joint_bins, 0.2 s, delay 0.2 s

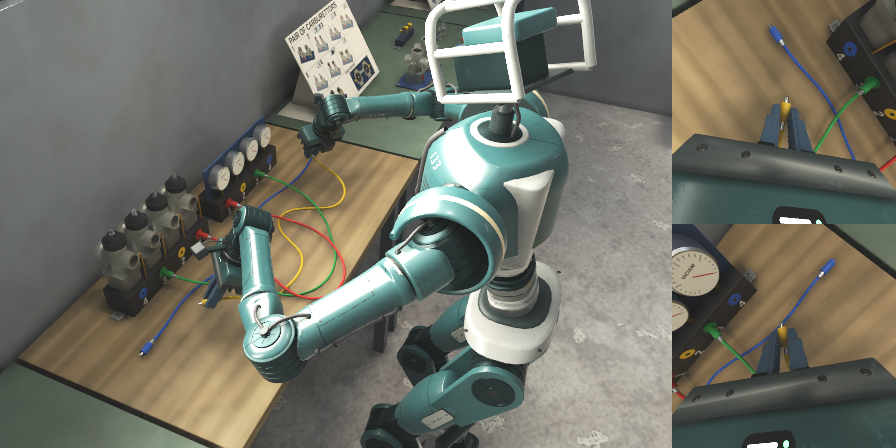R joints 55 48 -59 102 -142 90 -100, 546 -301 87, 44 -26 -86, -57 -82 -4, 12. L joints 61 48 -71 109 -138 95 -84, 505 267 76, 39 30 -87, 65 -76 3, 12. Torso joints 395. Base. Camera -90 992 1023, 31 -71 -64, -91 -40 1

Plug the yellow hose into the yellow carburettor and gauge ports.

131 113 121 122 127 118 115 1 132 114 123 114 129 111 105 1 128 128 128 128
